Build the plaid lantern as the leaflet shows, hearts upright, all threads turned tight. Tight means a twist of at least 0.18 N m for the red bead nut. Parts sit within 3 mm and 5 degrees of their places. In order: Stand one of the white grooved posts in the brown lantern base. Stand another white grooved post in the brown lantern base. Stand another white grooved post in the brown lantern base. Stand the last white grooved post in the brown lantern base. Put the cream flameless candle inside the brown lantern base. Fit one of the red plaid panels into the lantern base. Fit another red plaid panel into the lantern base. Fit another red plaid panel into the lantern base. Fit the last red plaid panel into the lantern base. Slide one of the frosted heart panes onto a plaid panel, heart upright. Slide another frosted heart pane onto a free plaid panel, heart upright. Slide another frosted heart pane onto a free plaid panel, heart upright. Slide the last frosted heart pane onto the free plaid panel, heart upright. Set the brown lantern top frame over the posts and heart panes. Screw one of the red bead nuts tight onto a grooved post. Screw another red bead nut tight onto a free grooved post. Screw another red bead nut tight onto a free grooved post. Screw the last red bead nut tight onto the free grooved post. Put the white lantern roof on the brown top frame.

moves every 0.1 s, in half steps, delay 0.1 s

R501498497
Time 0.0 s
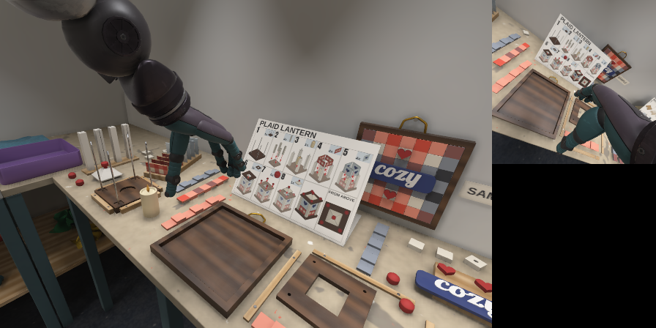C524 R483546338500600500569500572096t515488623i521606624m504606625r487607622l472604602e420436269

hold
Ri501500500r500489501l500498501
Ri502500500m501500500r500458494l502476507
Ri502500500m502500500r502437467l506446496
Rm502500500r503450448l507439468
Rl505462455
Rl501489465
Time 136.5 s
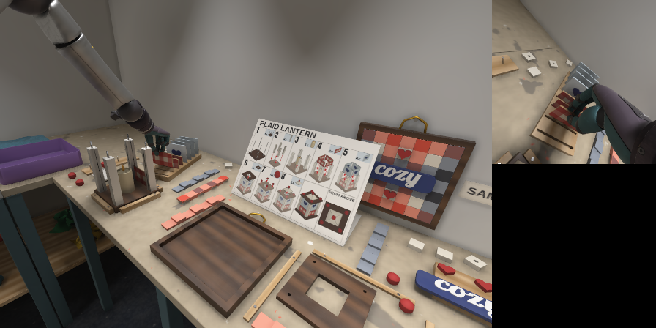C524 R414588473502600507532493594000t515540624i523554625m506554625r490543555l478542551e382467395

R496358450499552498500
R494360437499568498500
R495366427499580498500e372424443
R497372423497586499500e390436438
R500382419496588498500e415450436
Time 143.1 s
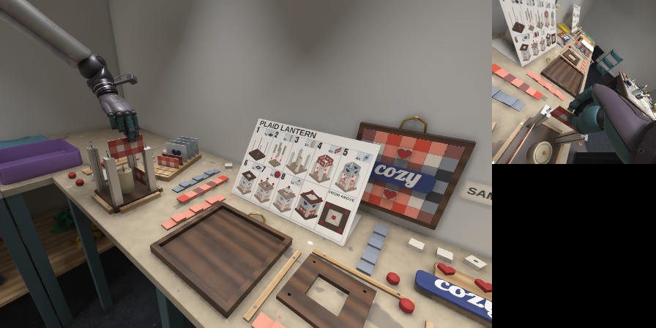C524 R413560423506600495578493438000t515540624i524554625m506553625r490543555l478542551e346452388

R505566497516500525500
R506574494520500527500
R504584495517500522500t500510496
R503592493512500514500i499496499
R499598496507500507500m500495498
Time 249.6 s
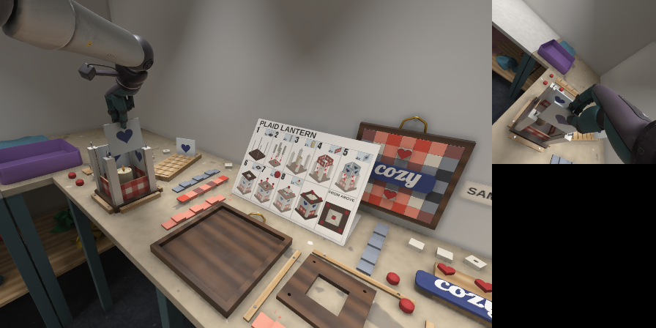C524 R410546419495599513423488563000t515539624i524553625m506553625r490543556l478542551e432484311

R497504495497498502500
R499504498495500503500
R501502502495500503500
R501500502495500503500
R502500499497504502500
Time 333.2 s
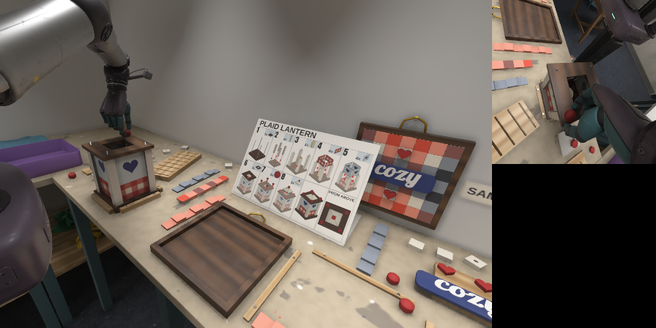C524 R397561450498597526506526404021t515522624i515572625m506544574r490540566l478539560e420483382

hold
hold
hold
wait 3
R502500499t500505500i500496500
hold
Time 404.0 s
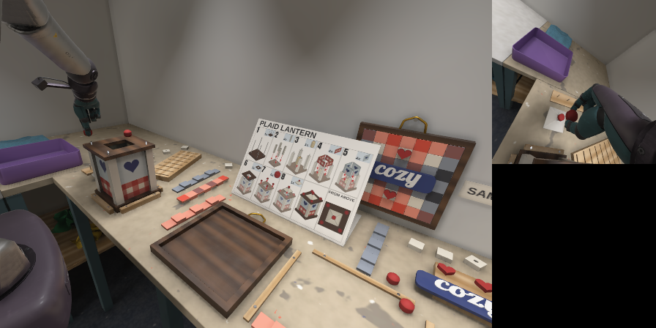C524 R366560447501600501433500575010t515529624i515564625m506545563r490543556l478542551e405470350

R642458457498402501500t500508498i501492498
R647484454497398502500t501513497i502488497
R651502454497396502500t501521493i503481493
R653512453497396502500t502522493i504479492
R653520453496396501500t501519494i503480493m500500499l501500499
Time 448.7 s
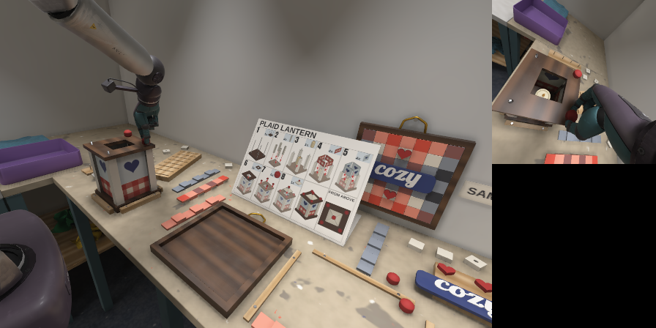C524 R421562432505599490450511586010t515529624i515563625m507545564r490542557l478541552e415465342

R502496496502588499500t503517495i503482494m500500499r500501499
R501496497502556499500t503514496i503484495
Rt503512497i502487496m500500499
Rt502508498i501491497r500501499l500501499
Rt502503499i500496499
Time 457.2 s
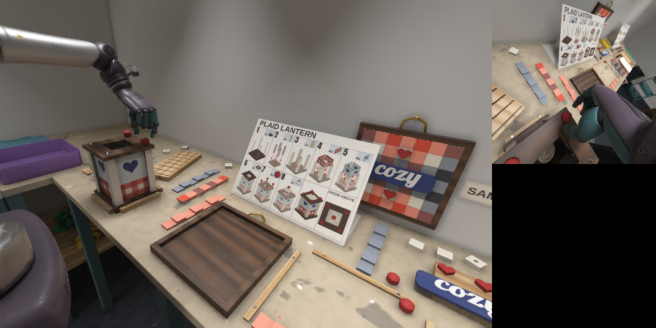C524 R421556432490599503597510477024t515520625i515575626m507543574r490540566l479539559e361494354

Rt500498500i500502500m499500502
Rt500489502i501512502m499500516
Rt500478501i503521501m498518538
Rt500473498i506524499m498551546
Rt500479497i505518498m500556533
Ri506511498m502541512
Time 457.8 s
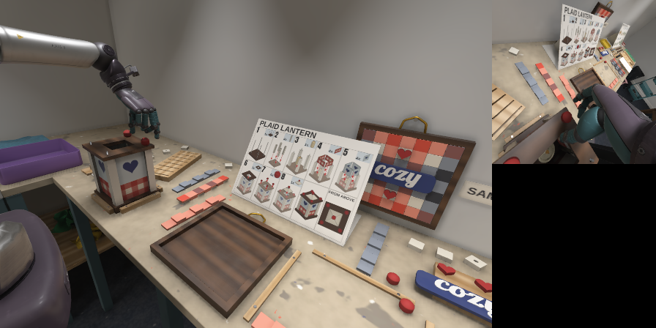C524 R421556432490599503597510477063t515500626i518595627m504561614r490540566l479539559e361494354

Rm502521500
hold
Rt500502501i500498501m500500499
Rt500511501i500485501m500489500
Rt500511501i500486501m500488500
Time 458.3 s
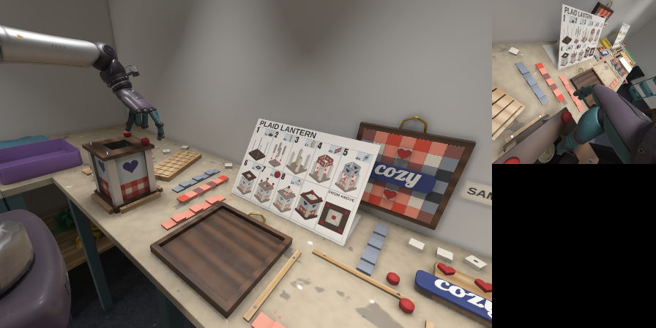C524 R421556432490599503597510477096t515489623i524604625m506604625r490540566l479539559e361494354

Rt501512501i500490500m500488500
Ri500491500m500488500
Rt500504499i500490500m500488500
Rt500503498i500490499m500488500
Rt500507499i500489499m500488500
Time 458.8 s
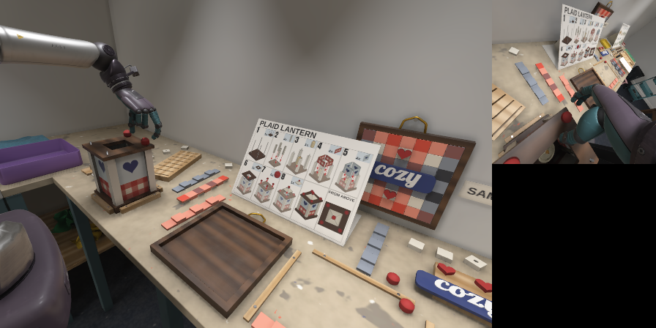C524 R421556432490599503597510477066t515504625i524584626m506585625r490540566l479539559e361494354

Rt500510500i500495500m500495500
Rt500511500i500495500m500495500
Rt500511500i500497500
Rt500505499i500496499m500495499
Rt499500500i500499500m500499500
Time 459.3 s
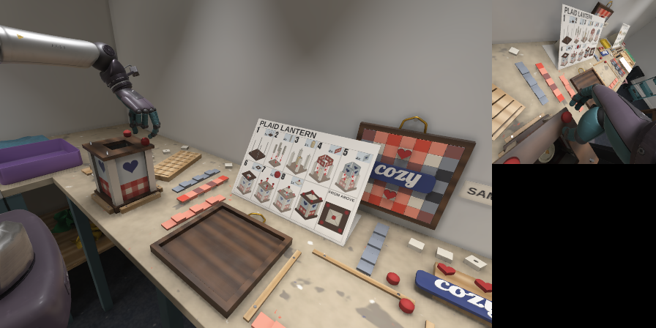C524 R421556432490599503597510477042t515517625i524574625m506573625r490540566l479539559e361494354

Rt500507499i500497500m500496499
Rt502523495i499490498m500490497r500500498l500500498
Rt500501500i500501500m501500500r500500501l500500501
Rt499495501i500504501m500505501r500500501l500500501
Rm500507502l500500501
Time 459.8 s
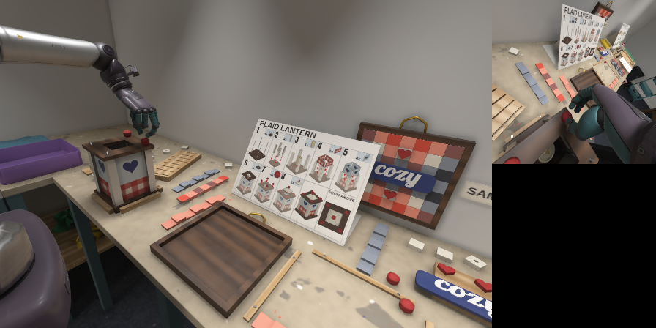C524 R421556432490599503597510477024t516529623i523569624m506567624r490540565l479539559e361494354

Rt500496501
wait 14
R501492497
R501482497
R501486497500488500500
R502500499500470500500
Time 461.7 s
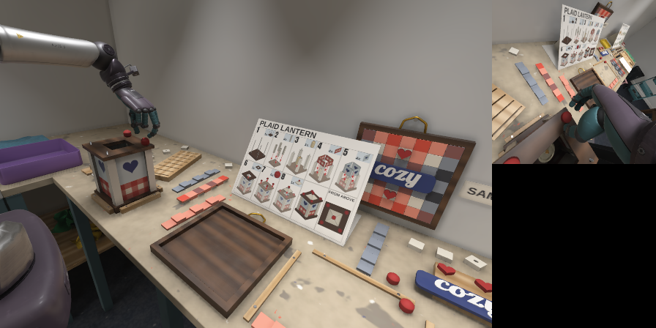C524 R421555432490599503597510477036t515521625i523572626m506572625r490540566l479539560e361494353

R500512500500444500500e495474467
R500510500500422500500e503456453
R499512498500416500500e510448450
R501518497500426500500
R499526498500448500500
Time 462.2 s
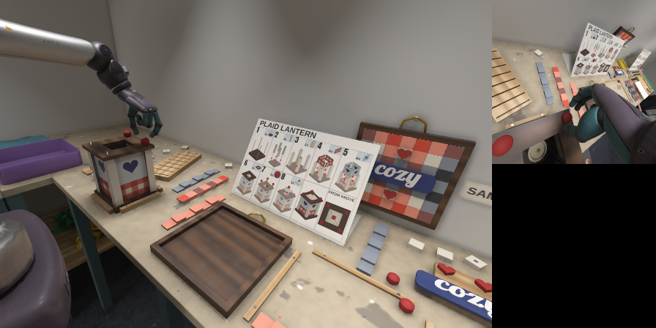C524 R421556432489599498598511519036t515521625i523572626m506572625r490540566l479539560e362485345

R499530498
R499526498
R501518497
R501510497
hold
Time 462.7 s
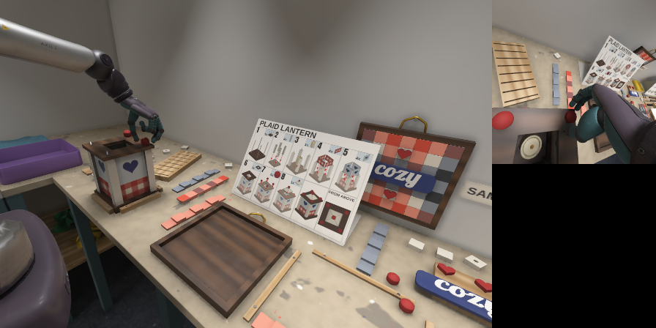C524 R421561432490599496593511536036t515521625i523572626m506572625r490540566l479539560e363483344

hold
hold
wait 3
Rt500510500i500491500m500492500
R501500494t500513500i500488500m500488500
Rt500512500i500488500m500488500
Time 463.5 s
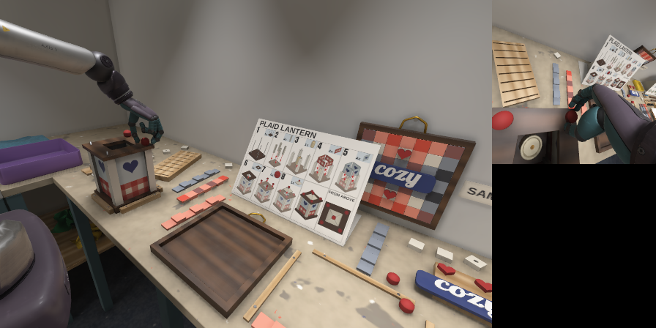C524 R421562432490599496593511535027t515526625i523568626m506568626r490540566l479539560e363484344

Rt501510497i500497498m500498498r500500499l500500499
Rt502526489i498492496m500491494r500500497l500500497
Rt505540479i497485492m499484490l501500497
R502498496502500499500t505540479i497483493m499482491r500500497
Rt505541478i498480492m499480490r500500497l501501498
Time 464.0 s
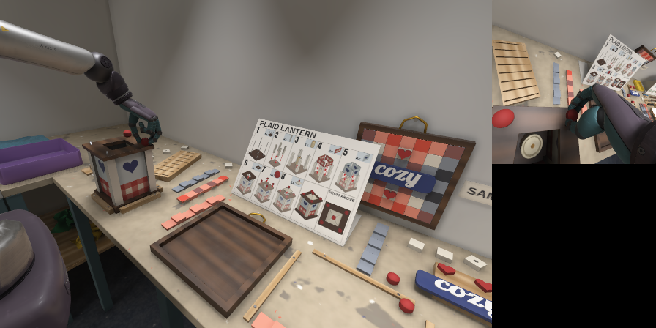C524 R420562431490599496593511536017t516532624i523562624m506564624r490540563l479539557e363484344

Ri498480492l501500498
Rt502539479r500500497l500500498
Ri496482493r500500497l500500498
R502496499500504500500
R503496498500522500500t501540479r500501498l500501498
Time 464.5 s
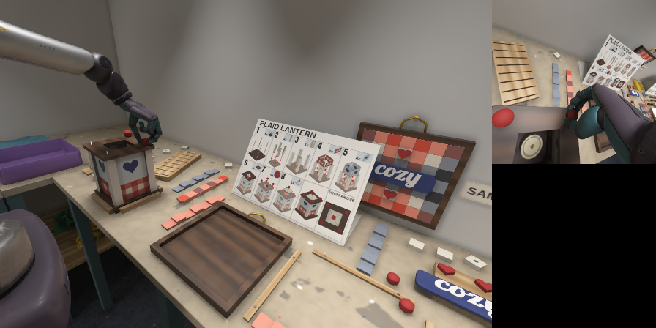C524 R420562431490599496593510535015t519532624i525561624m508564624r491540559l479540554e363484344

R502496496500540500500
R502496496500540500500
Rm497479490r499501498l500501499
hold
hold
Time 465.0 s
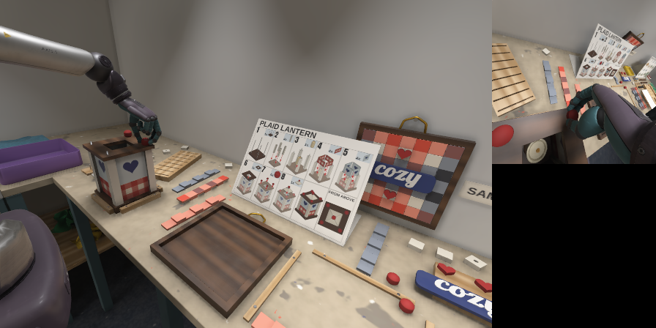C524 R420562432490600498598510517015t514533624i525559624m504565625r490541557l479541552e360488347

Ri496484493r500502499l500501499
hold
R504496495501510502500
R503496493501528502500
R503498493500534500500i496482492
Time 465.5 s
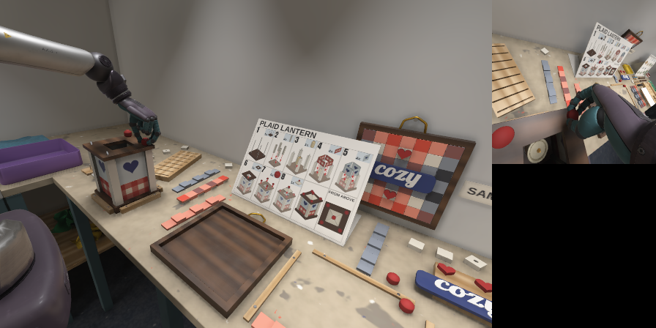C524 R420562432490599499598510514013t514533623i524560624m501562624r490543556l478542551e360488347

hold
R501498494498514501500
R503496493m505479489
hold
R500496493500502500500
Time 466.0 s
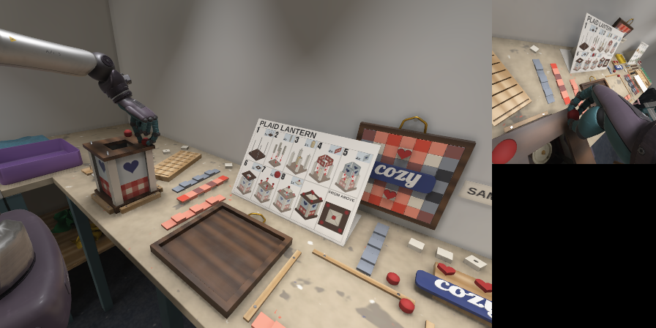C524 R421562432490599500599510501012t511534623i524560624m499562624r490543556l478542551e359491350

R500496493
hold
R502496492500504500500i497482492m506478488
R502496492498520501500
R502496492498534501500
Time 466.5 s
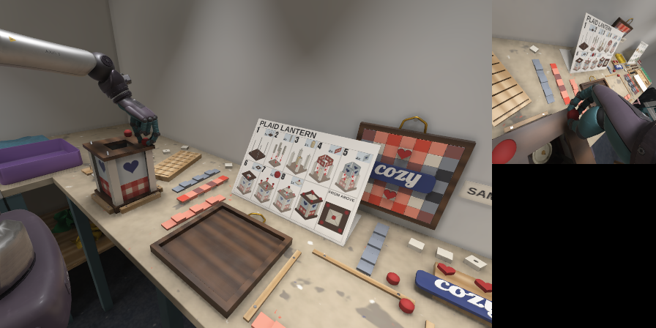C524 R420562431490599501599510498014t513533623i526560624m505563624r490543556l478542551e359492350

R501496494500532500500i494481491m501480490
hold
Rt508539479i495480491m498481491
R500498493
Rt509541478i498479491
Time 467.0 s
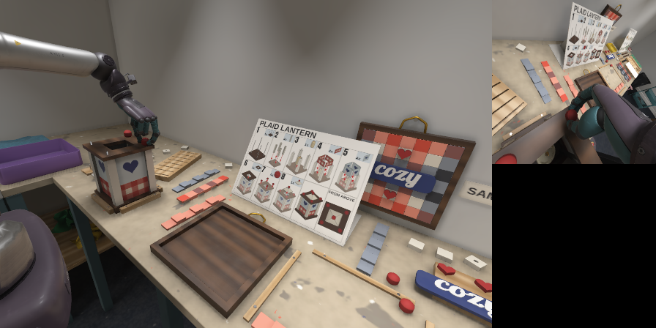C524 R421562431490599502598510485016t512531624i523562625m507563624r490543556l478542551e359494352

Ri496478491
R501496497498510501500
R501496497498526501500e501522521
R501496497500532500500
R499496496500526500500
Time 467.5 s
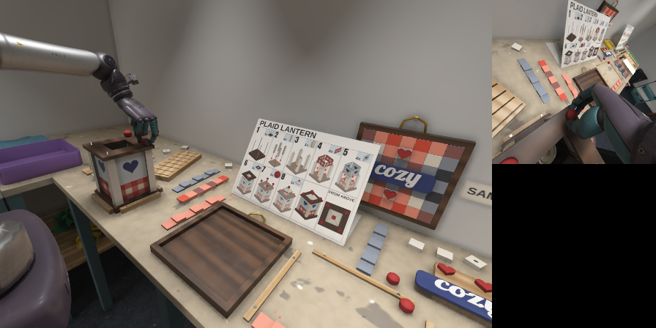C524 R421562431490599502597510478016t512532624i520563625m504562624r490543556l478542551e359495353

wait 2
Rt512541478m501482490
hold
R499496496501502502500
R501496497501510502500
R501496497501518502500
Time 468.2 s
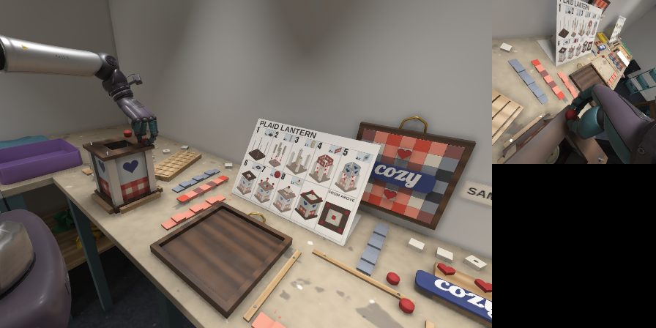C524 R421562431491600503595510470016t511532624i520563625m505562624r490543556l478542551e359498356

R501496497500518500500
hold
R499496496t514541478m500482491
hold
R499496496499502503500
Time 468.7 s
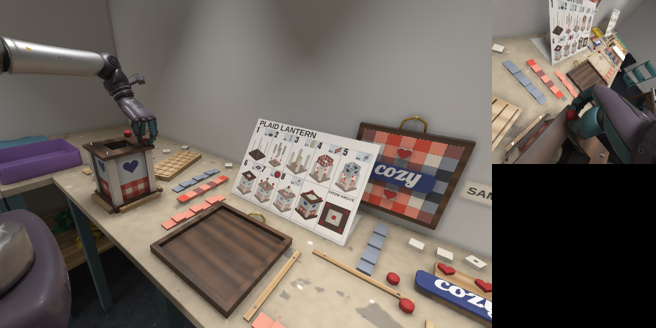C524 R421562431491600504592510462016t509532623i521563625m505562624r490543556l478542551e360499357

hold
Rt515541478
hold
R499496496500508500500
R499496496500516500500
R499496496500520500500t516541477
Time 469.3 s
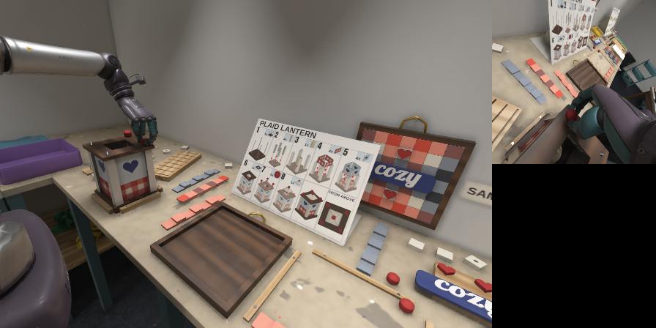C524 R421562431491599504591510461016t510532623i521563625m505562624r490543556l478542551e360499357

hold
hold
R501496497501504502500
hold
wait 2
R501496497501512502500t517541477i499476490
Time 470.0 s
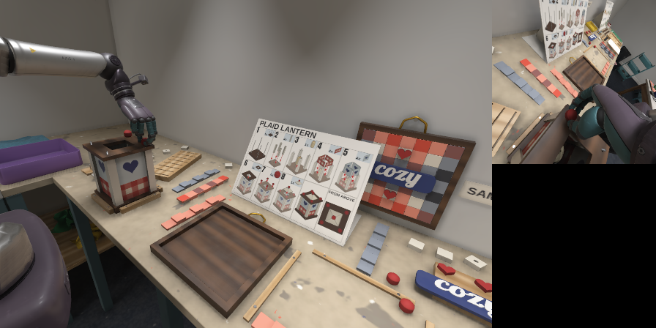C524 R421562431491599505588510454016t510532623i521563625m505562624r490543556l478542551e361500359

R501496497501520502500
R502496499500520500500
R502496499
hold
hold
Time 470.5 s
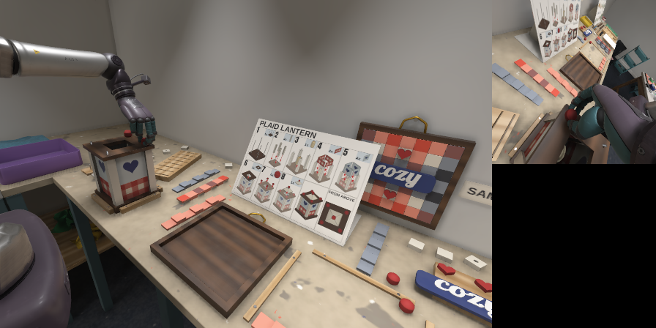C524 R421562431492599506584510447015t511532623i522564625m504561624r490543556l478542551e362501360

hold
R501496497499512503500
R502496499501520502500
R502496499501520502500t518541477i498475489
hold
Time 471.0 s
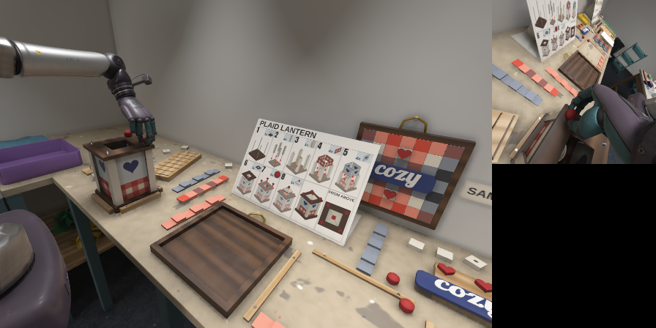C524 R420562431492599506582510443015t511532623i522564625m504561624r490543556l478542551e362502361

hold
hold
Ri496474488m501485492
Rt518539478
R501496497498506501500
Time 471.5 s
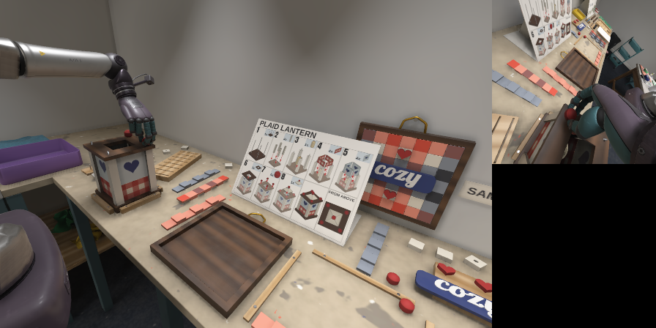C524 R421562431492599507579510439013t512533623i526563625m505560624r490543556l478542551e363502362

R503496498498516501500t513535482i488474488m500495498
R503496498500520500500t512531485i486475489m500509506
Rt512528487i489476490m501514508
Rt509524489i497477491m500502500
R506498498t508525488m500495496
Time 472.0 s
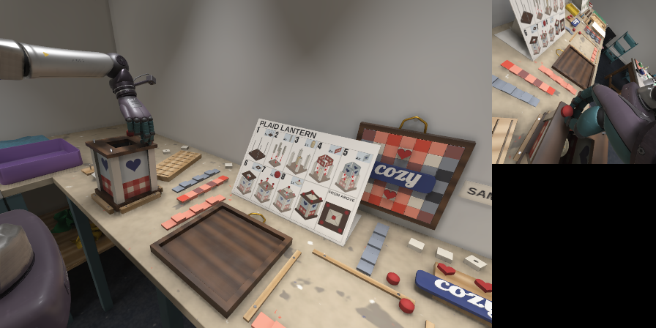C524 R420562431493599507574510433011t520535623i522566625m506555623r490543556l478542551e364503364

Rt507527487i497476490m499492495
Rt507531484i499475489m499495497
Rt498526485i500491496m500496498
Rt497518491i500496499m500502501r500499502l500499501
Rt494498500i501507502m501514505r500497503l501498505
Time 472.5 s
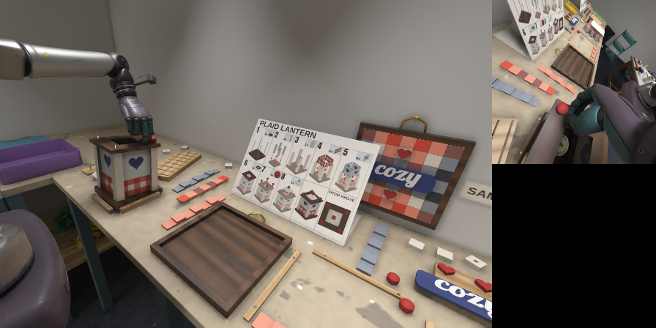C524 R420562431492599507573511433000t523545620i521554621m505548617r490543556l478542551e364503364

Rt494477505i502514502m501523507r500498508
Rt496470507i502516503m501521506r500499505l501498507
Rt498470505i502513502r500500503l500499504
Rt501482501i501505501r500500502l500499503
Rt500496500i500501500r500500502
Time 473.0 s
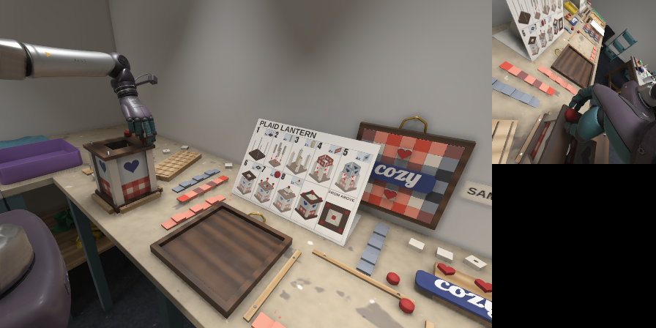C524 R421562431493599507573510432036t515521624i524572626m507572625r490541563l479539558e365503364

R499498496t500504500r500500502
Rt500506500r500500502
Rt500504500
hold
hold
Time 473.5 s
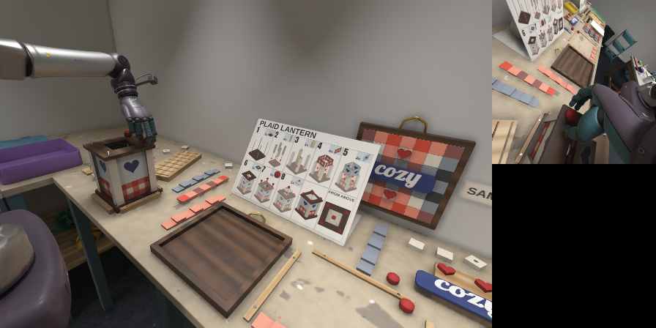C524 R421562431493599507573510432039t515520624i524573626m507573625r490540566l479539559e365503364

hold
R501496497
R501484497
R501468497
R501454497e506490498
R499448496e506490498
R499460496
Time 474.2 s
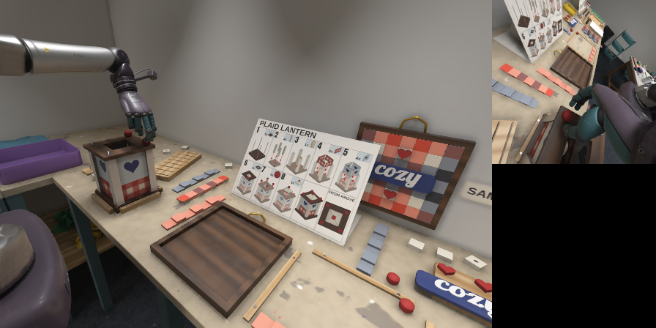C524 R421557431493599507573510432038t515520624i524573626m507573625r490540566l479539559e365502364

R499476496
hold
hold
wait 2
Rt500498501i500503501m500498499
Rt500489502i498513502m499485490
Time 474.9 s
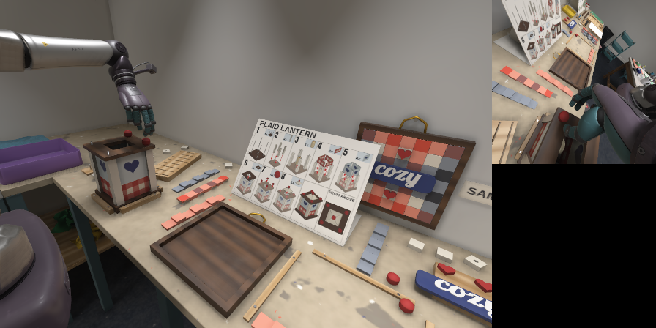C524 R421553431493599507573510432038t515520624i524573626m507573625r490540566l479539559e366501363

Rt500478501i495524501m498475474
Rt500473498i495526497m499474459
Rt500479497i496518496m499487463
Rm501495477
Ri496506498
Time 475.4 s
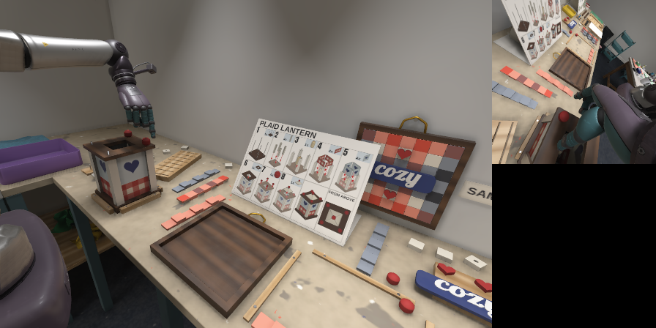C524 R421553431493599507573510432068t515490624i518602625m505544580r490540566l479539559e366501363

Rm501500497
R502498496t500506501i498497501
R528496484500498500500t500516501i499488501
R564494466500494500500t500515501i500488501
R604492444499490498500t500512500i500488500
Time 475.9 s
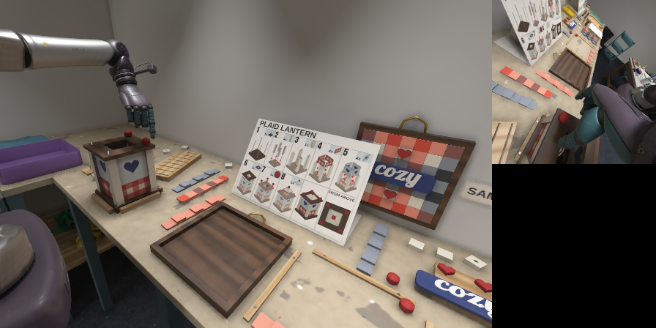C524 R423553430493599507573510433056t515499625i515596626m506544575r490540566l479539559e366500363

R630492429499488498500t500512500i500489500
R643492423499488498500t500513500i500488500e527470497
R648490420498488497500t500512500i500489500
R650490419498488497500t500501500i500496500
R650490419498486497500t501513498i501486498m500500498r500500499l500501499
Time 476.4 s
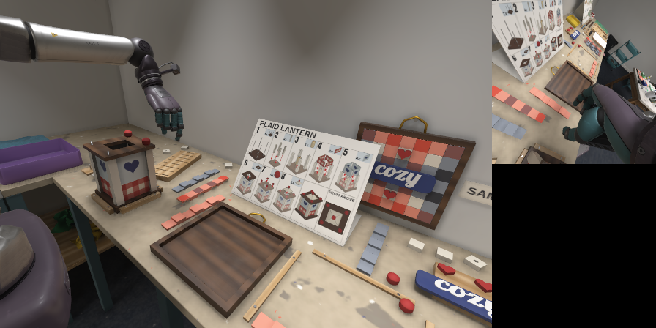C524 R452552415493600505579509439029t515517625i515578626m506544575r490540566l479539559e372493362

R650490419498486497500t500502500i500495500m500500499r500500501l501500500
R650490419498486497500t500502500l500500501
R650490419499488496500m500500501r500500501l500500501e571478513
R651490420499488496500e576480515
R651492420499488496500e584482515
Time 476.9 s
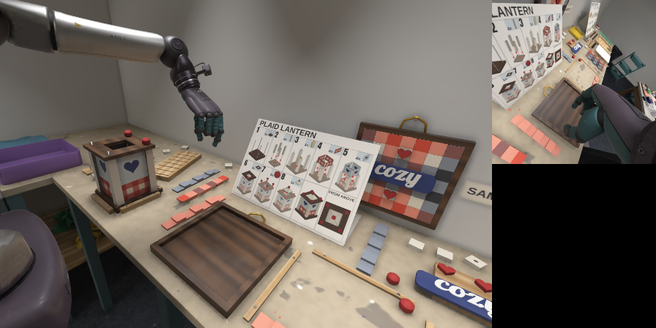C524 R479550402493600504584508446023t515520624i515573626m506544574r490540567l479539560e383487363

R650496419499486496500e593482514
R650508419499486496500
R648522420499486496500
R645540422499488496500
R642554424499488496500
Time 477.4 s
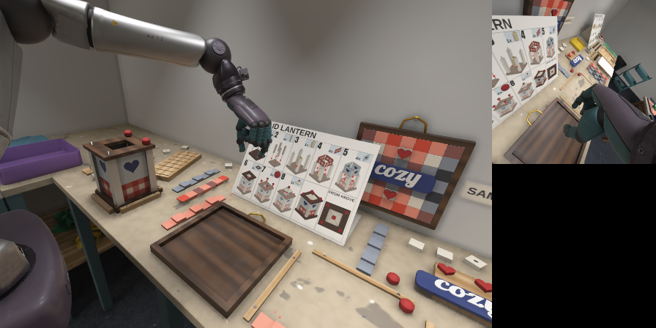C524 R510552386495600502589506454023t515520624i515573626m506544574r490540567l478539560e401484366

R638564426499488496500
R637568427501488497500
R637570427501488497500
R637572427501488497500e631538496
R637572427499488496500e634544489
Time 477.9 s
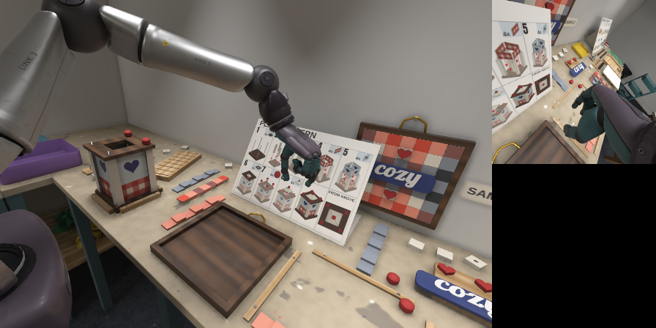C524 R538565372496600501592504462023t515520624i515573626m506544574r490540567l478539560e426487367

R637572427499488496500e634548479
R637572427499488496500e637552468
R637572427501488497500
R637572427502488496500
R638572429502488496500
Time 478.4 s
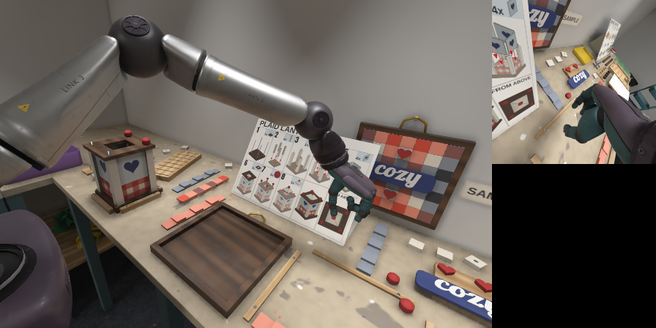C524 R565579358497600500595502470023t515520624i515573626m506544574r490540567l478539560e453496363

R633576430502488496500
R628582433501490497500
R599580447501492497500
R562574467
R529556486
